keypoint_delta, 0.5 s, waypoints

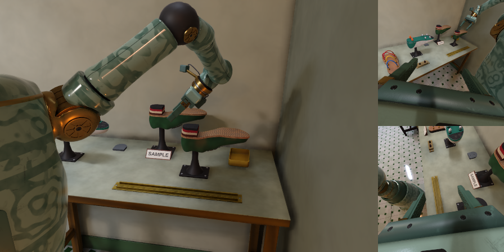R -46 294 923, -67 73 13, 17 -2 99, 80. L -724 230 660, 73 33 60, 62 7 -78, 110. Base. Camera 576, 1 34 94, 100 -2 0

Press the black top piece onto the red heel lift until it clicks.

done
